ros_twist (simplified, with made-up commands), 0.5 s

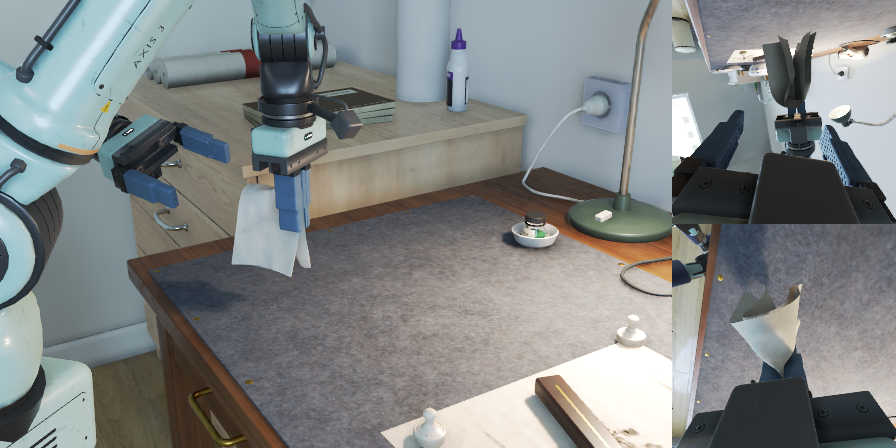R 307 -305 117, 0 0 -100, 98 -21 0, 7. L 321 -169 164, -26 -95 -18, 91 -30 29, 94. Camera -534 -608 464, 89 26 -37, 27 -96 -3

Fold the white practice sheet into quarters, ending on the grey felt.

right_twist: {linear: {x: 0.000, y: 0.000, z: 0.000}, angular: {x: 0.00, y: 0.00, z: 0.00}}
right_gripper: {position: 0.004}
left_twist: {linear: {x: -0.018, y: -0.115, z: -0.026}, angular: {x: -0.01, y: 0.33, z: 0.10}}
left_gripper: {position: 0.094}
